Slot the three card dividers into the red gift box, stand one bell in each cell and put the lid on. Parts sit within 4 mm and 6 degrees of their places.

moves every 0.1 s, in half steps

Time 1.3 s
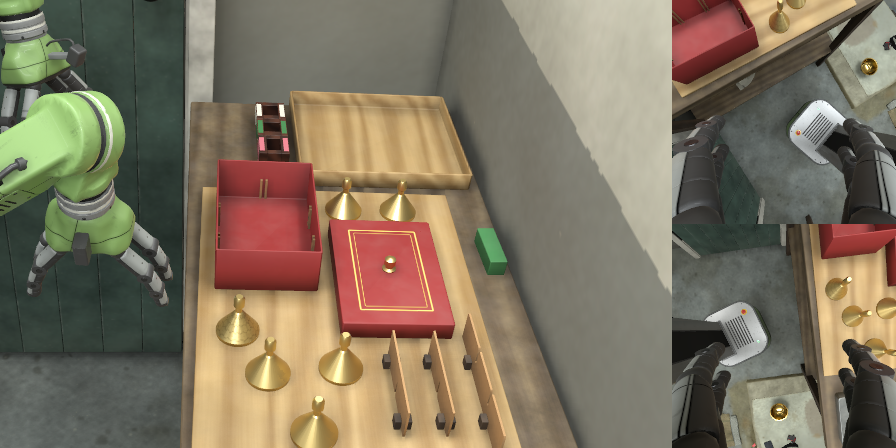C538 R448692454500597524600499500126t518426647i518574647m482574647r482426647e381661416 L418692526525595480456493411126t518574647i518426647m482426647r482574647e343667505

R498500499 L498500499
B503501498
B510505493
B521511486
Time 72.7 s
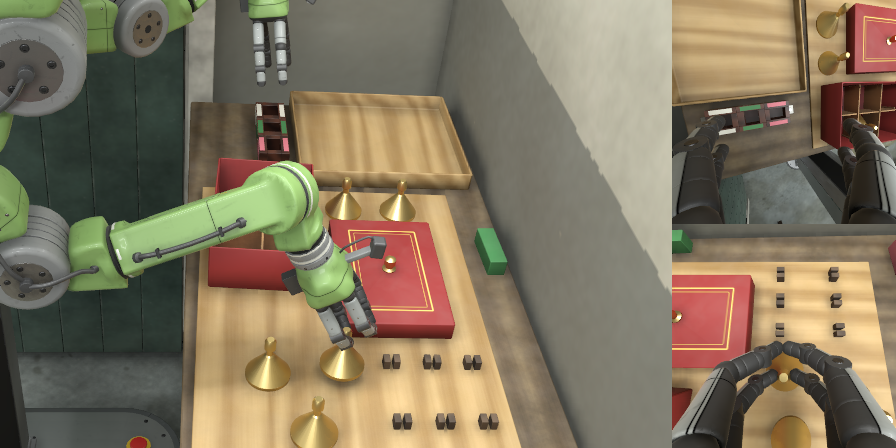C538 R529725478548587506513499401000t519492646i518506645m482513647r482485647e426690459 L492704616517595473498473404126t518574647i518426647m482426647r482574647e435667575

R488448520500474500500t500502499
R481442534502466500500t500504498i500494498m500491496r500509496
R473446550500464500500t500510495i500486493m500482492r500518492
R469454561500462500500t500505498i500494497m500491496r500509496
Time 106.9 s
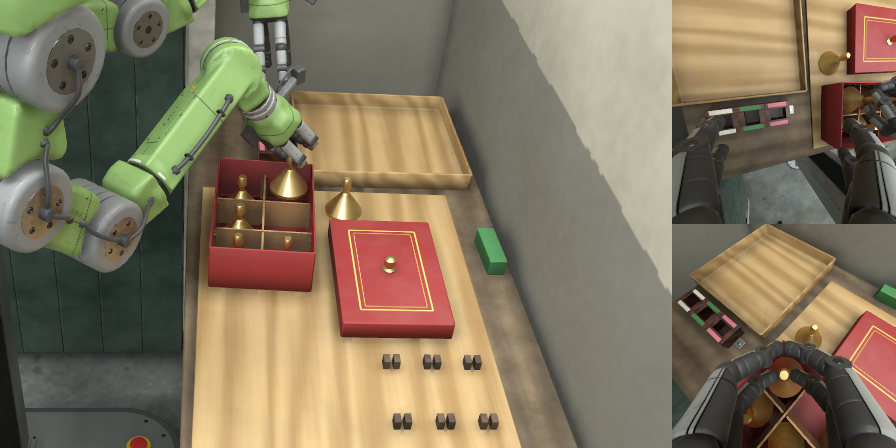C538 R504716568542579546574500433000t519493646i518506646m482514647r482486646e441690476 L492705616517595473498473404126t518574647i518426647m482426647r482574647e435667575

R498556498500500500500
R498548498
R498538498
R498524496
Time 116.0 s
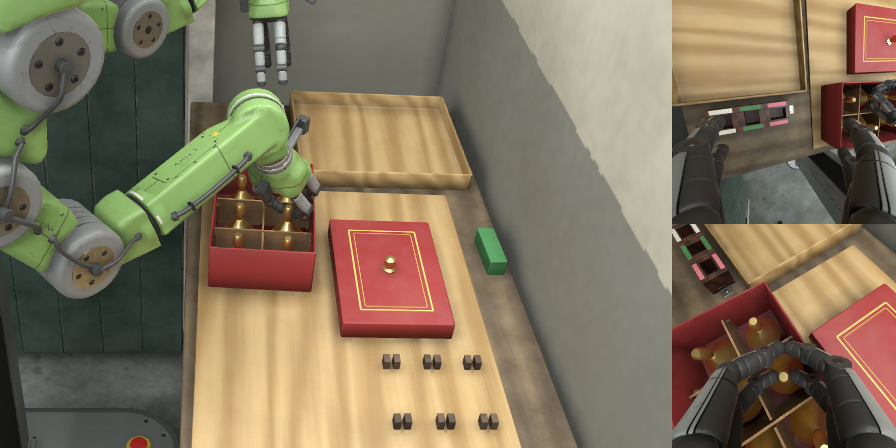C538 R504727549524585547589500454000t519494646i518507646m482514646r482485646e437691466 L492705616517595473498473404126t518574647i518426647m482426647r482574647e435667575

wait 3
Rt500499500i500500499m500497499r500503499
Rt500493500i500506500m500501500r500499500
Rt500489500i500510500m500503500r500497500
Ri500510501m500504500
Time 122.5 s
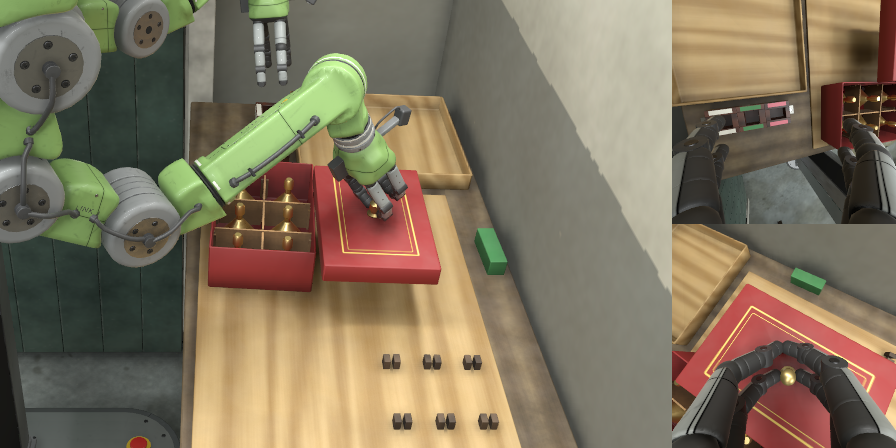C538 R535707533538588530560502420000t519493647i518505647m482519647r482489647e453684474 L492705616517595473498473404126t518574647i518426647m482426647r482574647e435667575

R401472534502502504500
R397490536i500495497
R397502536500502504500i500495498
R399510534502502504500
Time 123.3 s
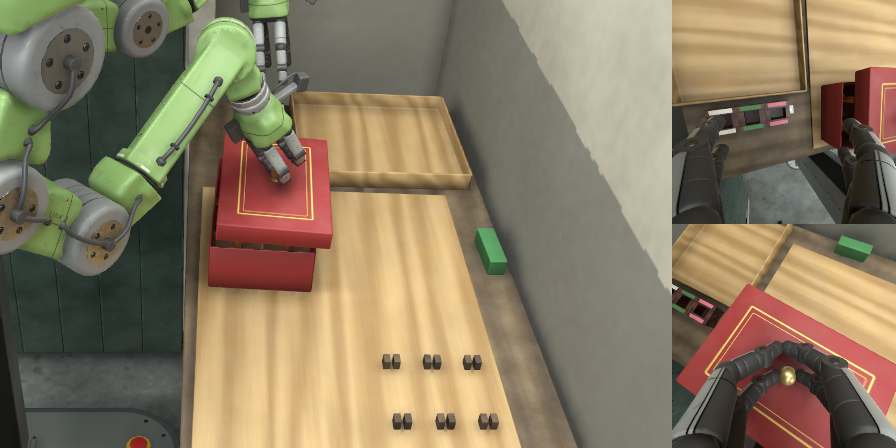C538 R498707547536588530558505419000t519492646i518505647m482519647r482489647e438686470 L492705616517595473498473404126t518574647i518426647m482426647r482574647e435667575

R488514502t500503499i500496498
R498508498
hold
Rt500503498
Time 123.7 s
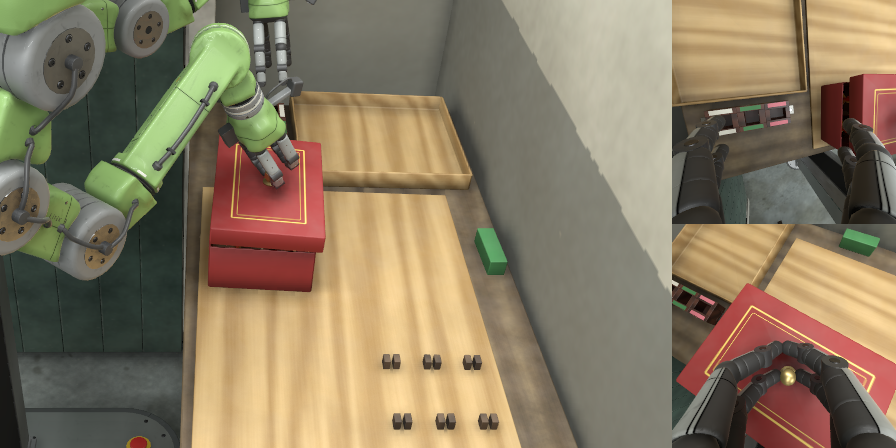C538 R497709547535588531558506419000t519492646i518505647m482519647r482489647e437687469 L492705616517595473498473404126t518574647i518426647m482426647r482574647e435667575

hold
hold
R498502500502500500500
R496506502504502502500t500502499
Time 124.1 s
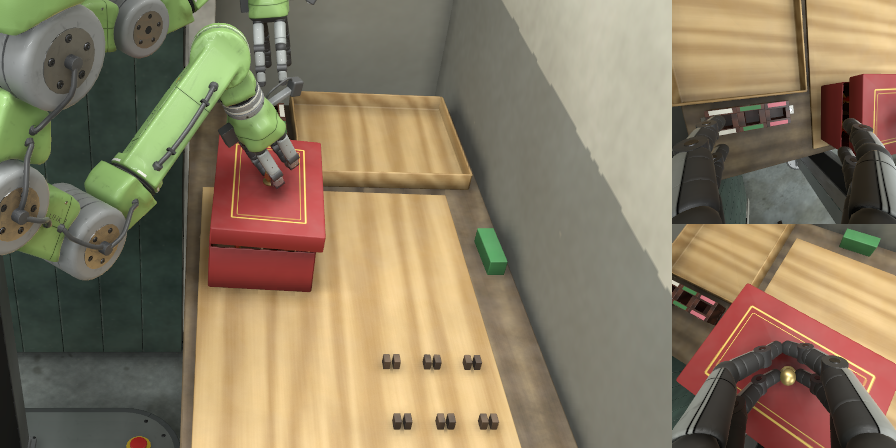C538 R497709547535588531558506419000t519492646i518505646m482519647r482489647e437687469 L492705616517595473498473404126t518574647i518426647m482426647r482574647e435667575

R496508500
R498508498
R498508498
R496506500
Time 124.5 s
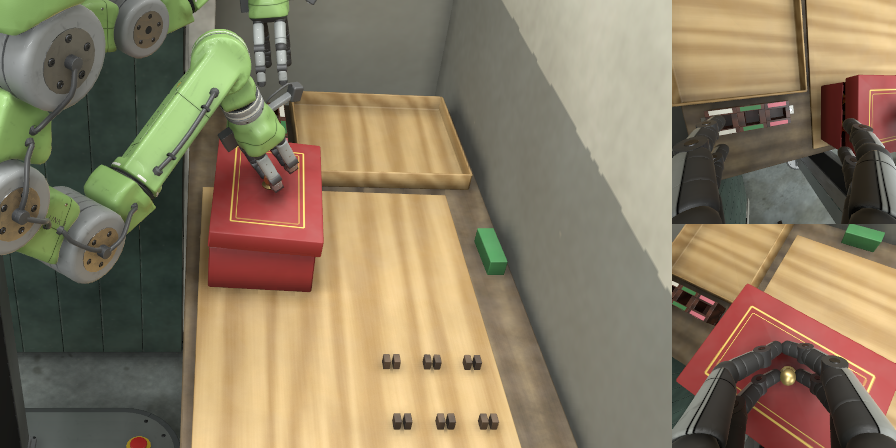C538 R497712548534588532557507418000t519492646i518505646m482519647r482489647e437688468 L492705616517595473498473404126t518574647i518426647m482426647r482574647e435667575

R492502502
R490500504
R492502504
R494504500498500498500
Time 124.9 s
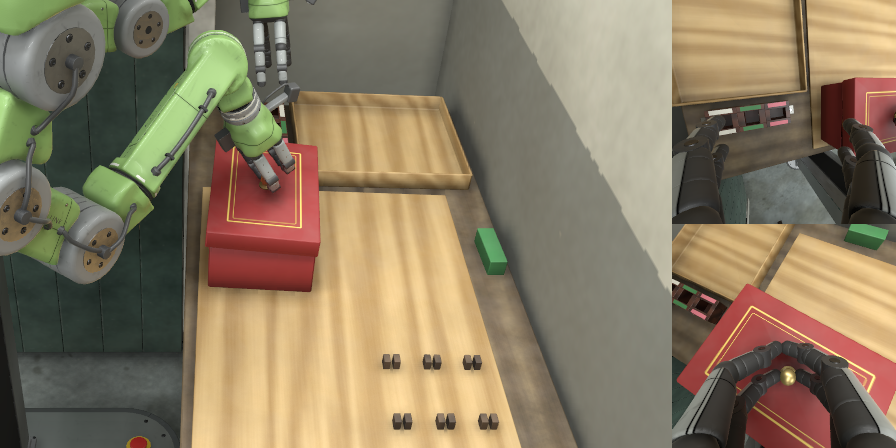C538 R495712548534588532557508418000t519492646i518505646m482519647r482489647e437688468 L492705616517595473498473404126t518574647i518426647m482426647r482574647e435667575

R496506498498500496500
R498508498496500494500
R498510498496500494500
R498510498
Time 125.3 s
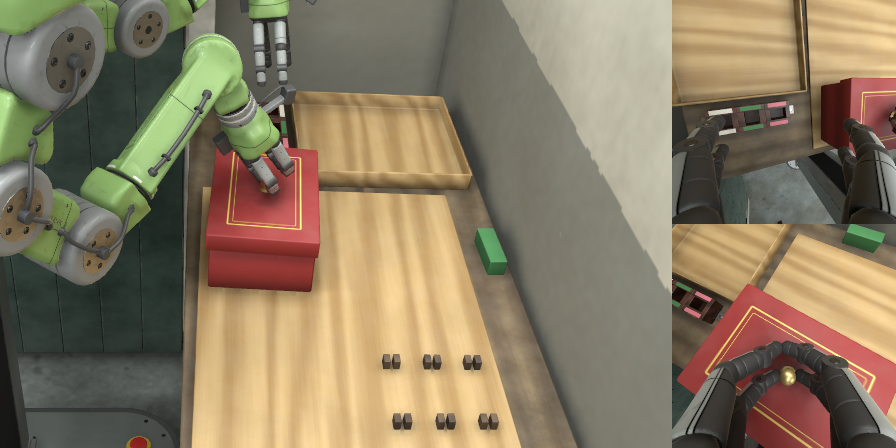C538 R495714549538588530557503418000t519492646i518505646m482519647r482489647e436689468 L492705616517595473498473404126t518574647i518426647m482426647r482574647e435667575

R498510496498500498500
R498508498
R496508498500500498500
R498510498i500497498
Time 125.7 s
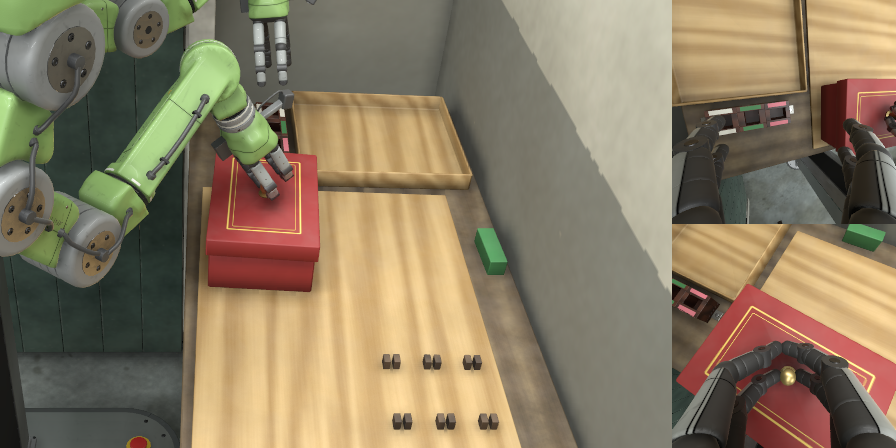C538 R495717549539588529557502418000t519492646i518505646m482519647r482489647e436689467 L492705616517595473498473404126t518574647i518426647m482426647r482574647e435667575

R498510498
R498508498
R498508498
R498508498
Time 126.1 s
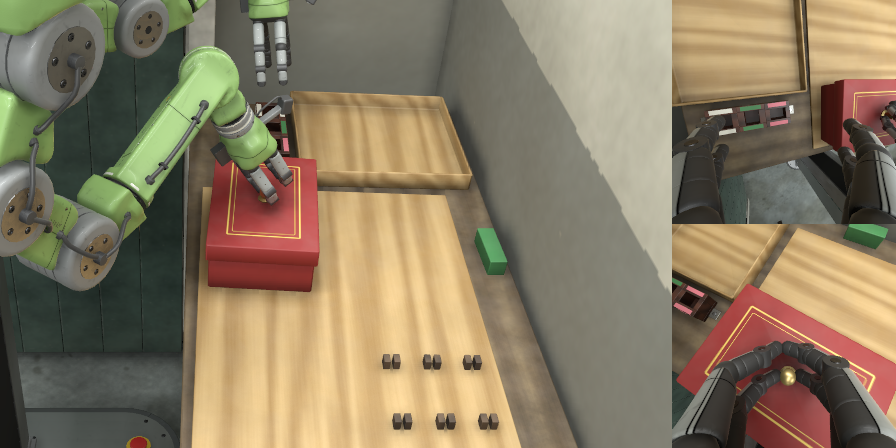C538 R495719549539587529557502418000t519492646i518505646m482519647r482489647e436690467 L492705616517595473498473404126t518574647i518426647m482426647r482574647e435667575

R498504498
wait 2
Rt500501499i500498499m500494499r500505498
Rt500493500i500508501m500498499r500498499
Rt500484501i500519502m500504500r500489500
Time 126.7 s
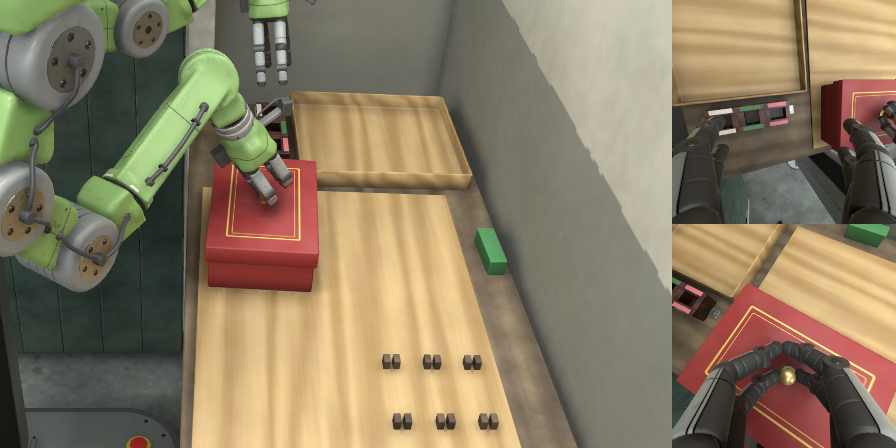C538 R495720549539587529557502418000t519491646i518506646m482519647r482489647e435690467 L492705616517595473498473404126t518574647i518426647m482426647r482574647e435667575

Rt500482501i500522501m500506500r500486500
Rm500506500r500488500
Rt500495500i500508499m500505500
hold
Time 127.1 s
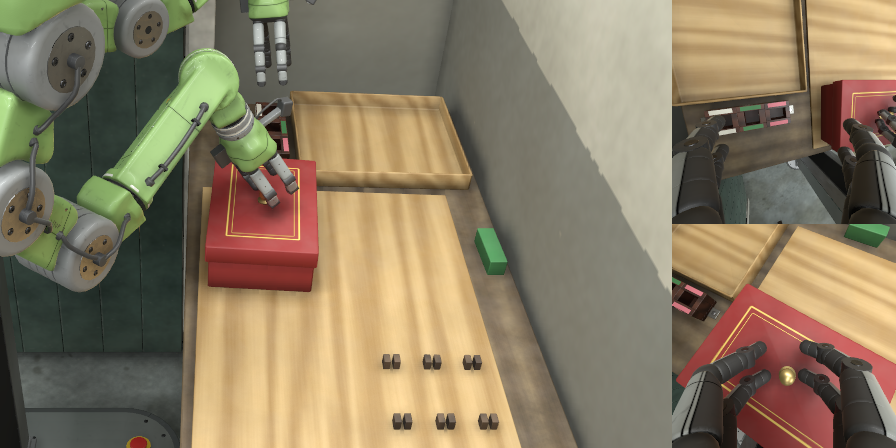C538 R495720549539587529557502418037t519473647i518526647m482525646r482476647e435690467 L492705616517595473498473404126t518574647i518426647m482426647r482574647e435667575

Rm500501500r500499500
R498494498t500501500i500499500
R498482498m500499500
R498462492
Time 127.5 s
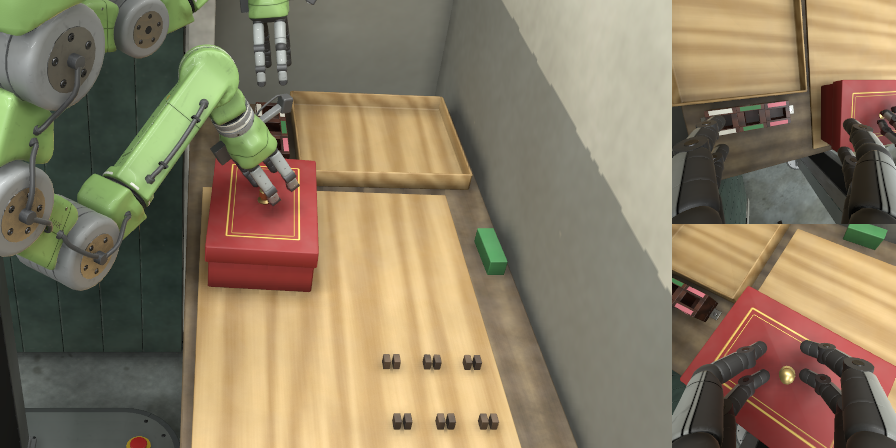C538 R495717548539587529557502418036t519474647i518526647m482525646r482475647e436690467 L492705616517595473498473404126t518574647i518426647m482426647r482574647e435667575

R500438482t500501500i500499500
R503422464
R505416442
R505422426
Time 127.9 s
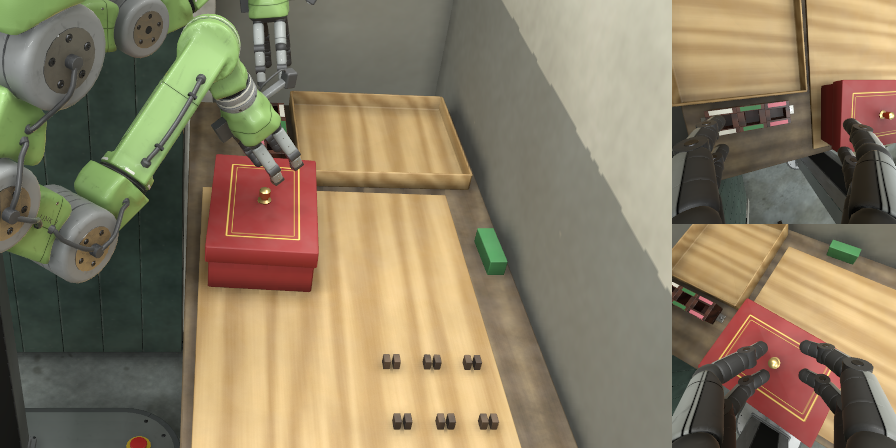C538 R496701540539587530557502418034t519475647i518525647m482525646r482475647e435686466 L492705616517595473498473404126t518574647i518426647m482426647r482574647e435667575

R507436420
R505456430
R503476448
R503490468
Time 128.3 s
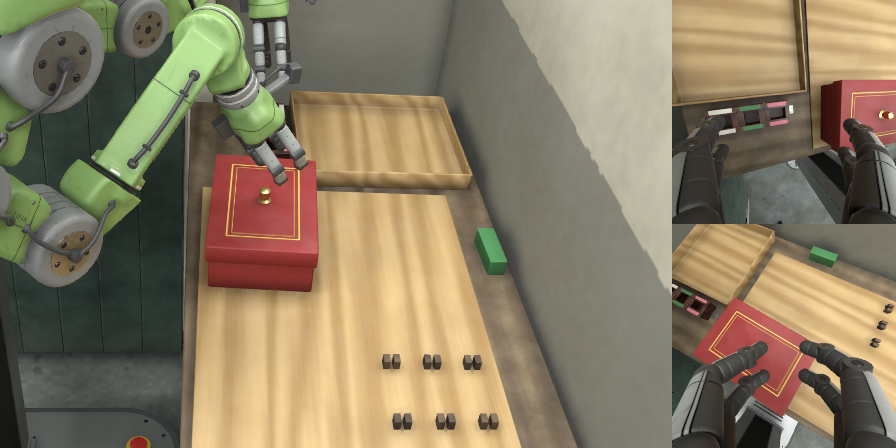C538 R497693527539587530557502418034t519475647i518525647m482525646r482475647e432682460 L492705616517595473498473404126t518574647i518426647m482426647r482574647e435667575

R500498486
hold
hold
hold
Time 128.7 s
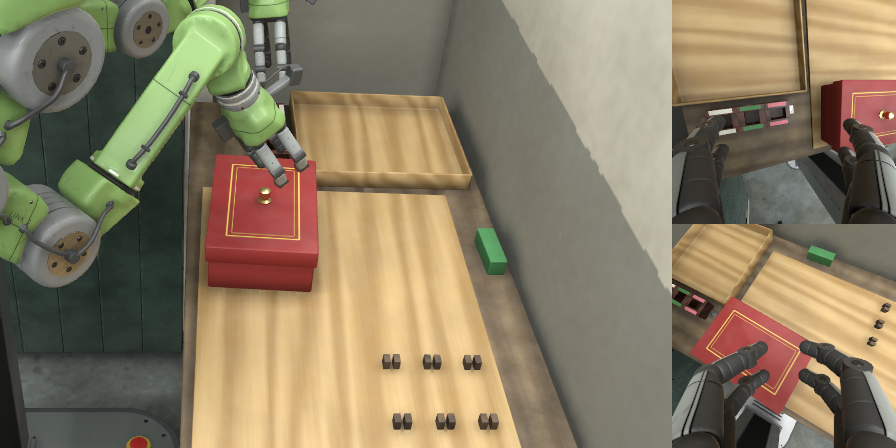C538 R497693526539587529557502418034t519475647i518525647m482525646r482475647e431682460 L492705616517595473498473404126t518574647i518426647m482426647r482574647e435667575

hold
hold
hold
hold
